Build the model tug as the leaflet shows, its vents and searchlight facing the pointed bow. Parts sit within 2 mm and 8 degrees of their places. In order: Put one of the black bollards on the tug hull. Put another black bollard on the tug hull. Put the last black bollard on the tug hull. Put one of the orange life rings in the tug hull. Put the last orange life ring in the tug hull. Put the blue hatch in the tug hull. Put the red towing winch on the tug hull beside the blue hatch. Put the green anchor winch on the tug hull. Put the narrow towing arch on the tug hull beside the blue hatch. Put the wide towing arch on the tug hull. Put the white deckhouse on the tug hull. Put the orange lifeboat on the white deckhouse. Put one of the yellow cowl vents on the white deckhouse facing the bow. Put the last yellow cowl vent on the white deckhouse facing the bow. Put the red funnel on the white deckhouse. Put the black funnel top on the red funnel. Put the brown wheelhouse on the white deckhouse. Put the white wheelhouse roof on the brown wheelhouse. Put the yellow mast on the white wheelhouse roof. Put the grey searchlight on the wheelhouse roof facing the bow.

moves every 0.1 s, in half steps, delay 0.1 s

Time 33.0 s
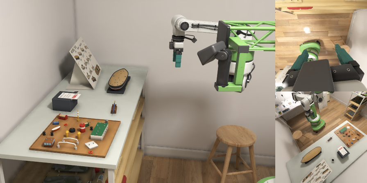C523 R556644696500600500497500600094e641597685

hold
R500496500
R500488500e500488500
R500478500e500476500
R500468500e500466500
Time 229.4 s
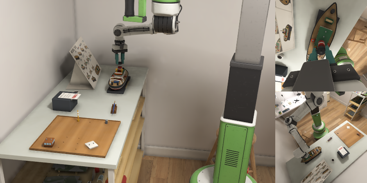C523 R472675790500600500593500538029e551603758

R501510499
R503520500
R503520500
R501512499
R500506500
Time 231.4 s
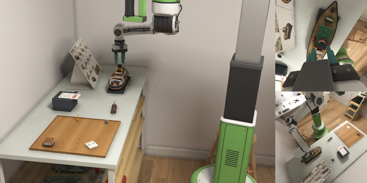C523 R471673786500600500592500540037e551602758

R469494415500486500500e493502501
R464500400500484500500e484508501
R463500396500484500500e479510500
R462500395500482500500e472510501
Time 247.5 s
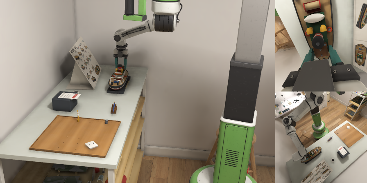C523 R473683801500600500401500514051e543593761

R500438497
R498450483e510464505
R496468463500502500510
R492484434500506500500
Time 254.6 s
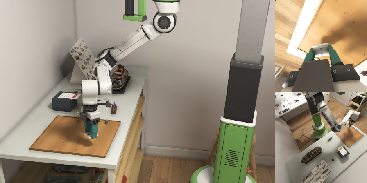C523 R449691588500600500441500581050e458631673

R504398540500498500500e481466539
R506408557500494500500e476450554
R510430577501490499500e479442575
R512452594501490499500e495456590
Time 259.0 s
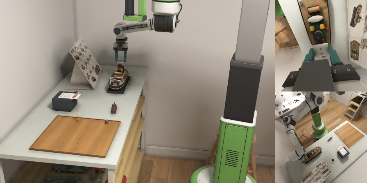C523 R473675801500600500401500514050e546596760

hold
R503514500
R503528500499498499500
R501530499e494510497
R500524497e496506498
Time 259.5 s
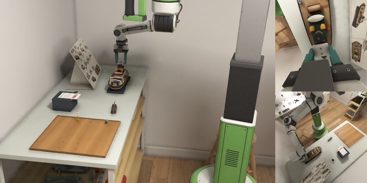C523 R473679801500600500401500513050e545598760

R500516500
R500512500
hold
hold
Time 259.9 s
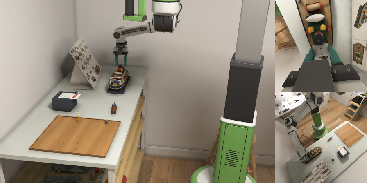C523 R473682801500600500401500513050e545599759

hold
R500502500500500500507
R500504500
hold
hold
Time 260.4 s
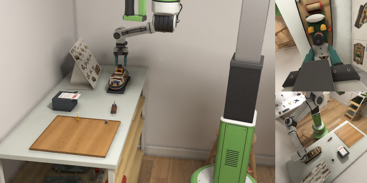C523 R473682801500600500401500513051e545600759

hold
hold
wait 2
R500482500
R501462499
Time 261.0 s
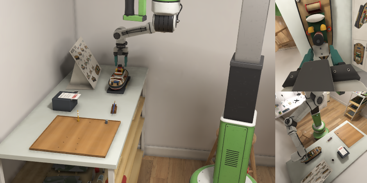C523 R473681801500600500401500513057e545599759

R500454494
R496458487
R488472465
R480484442500500500497e513488499
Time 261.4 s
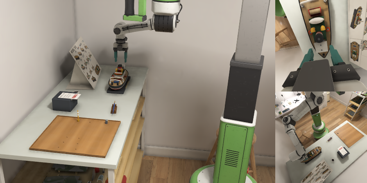C523 R472673797500600500401500513057e547595760

R473494419e506494500
R470498404
R466500396
R466500396
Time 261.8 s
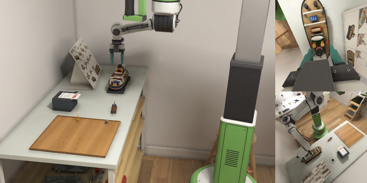C523 R466672778500600500401500513054e548596760

R466500396500500500497e482510500
R466500396e474508501
R466500396500500500497e469510501
R466500396
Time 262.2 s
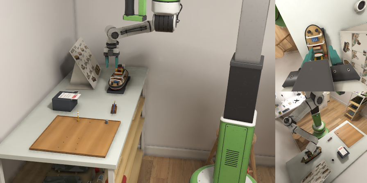C523 R458672756500600501401500513048e543598760

R466500393497500500497
R466500396
R466500396500500500497
R466500396
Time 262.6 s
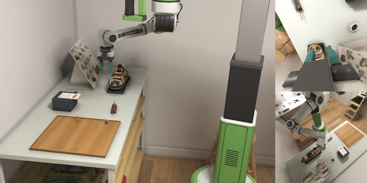C523 R451672733500600500401500513042e532603759

R466500396500500500497
R466500396e428518486
R466498396499500501497
R466500396
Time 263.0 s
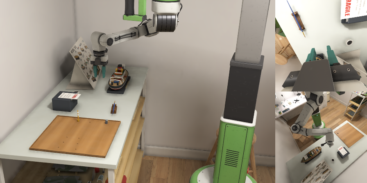C523 R444672711500600500401500513036e516607756

R466500396500500500497
R467500395
R467500395500500500497
R467500398e415514453
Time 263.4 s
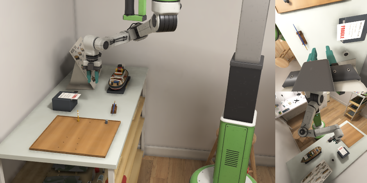C523 R437672688500600501401500513030e498612748

R466500396499500501497e416512449
R466500396
R466506396500500500497
R467516401
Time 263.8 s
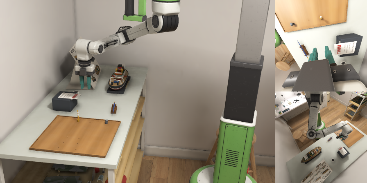C523 R429673666500600501401500513024e480615735

R469534406
R475550418
R482564441e476528449
R489568467e490526466
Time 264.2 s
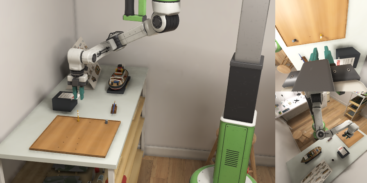C523 R424683649500600501401500513024e470621720

R494558487
R499540496
R500520500
hold
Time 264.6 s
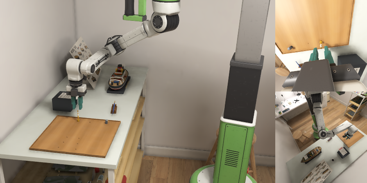C523 R423692647500600501401500513024e470625717

hold
hold
hold
R500518500
R500540500
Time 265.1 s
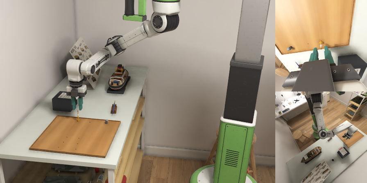C523 R423694647500600500401500513024e471625717

R500556500
R500562500
R500556500
R500544500499500501497
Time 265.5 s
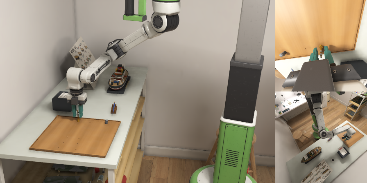C523 R423707647500600500401500513024e473631714

R500526500
R501512501500500500500
hold
R501500499500500500497
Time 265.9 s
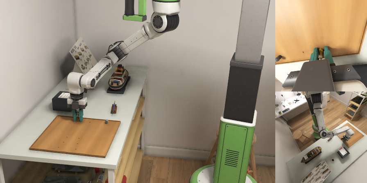C523 R423710647500600500401500513021e474632713

R500500500500500500497
R500500500500500500497
R500500500500500500497
R500498500500500500497
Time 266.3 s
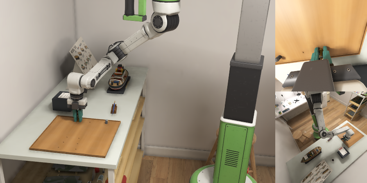C523 R423710647500600500401500513013e474632713

R500498500500500500497
R500498500500500500497
hold
R500500500500500500497
R500496500
R500480500e493486507
R501458501
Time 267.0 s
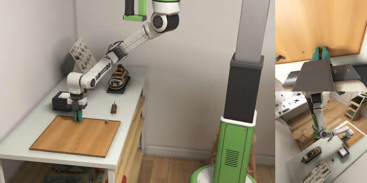C523 R423709647500600500401500513012e473631714

R503432503
R503412506
R505398514
R507394526e495452539
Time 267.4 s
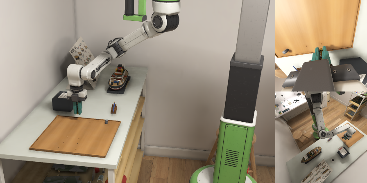C523 R423694648500600500401500513012e472625719

R515400543e507450550
R521412559e522454558
R527436578
R531460594
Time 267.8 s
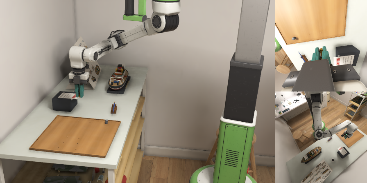C523 R427674658499600500401499513012e477615732

R533482602
R536494605
R536500605e585482561
R536500605
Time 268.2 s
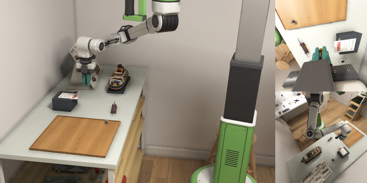C523 R434670680500600500401500513012e494612746

R534500607
R536500605
R537500607
R537498607
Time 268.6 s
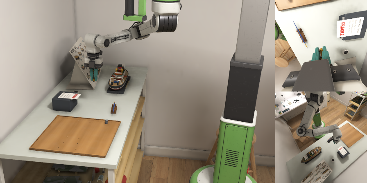C523 R441670703500600500401500513012e513608755

R536498605e581472524
R534500607
R534500607
R536500605
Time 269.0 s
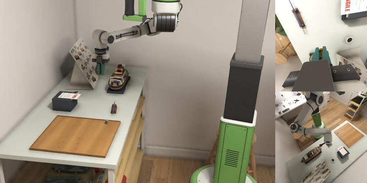C523 R449670726500600500401500513012e530603759

R536498605
R534498607
R534498607e547474504
R536500605
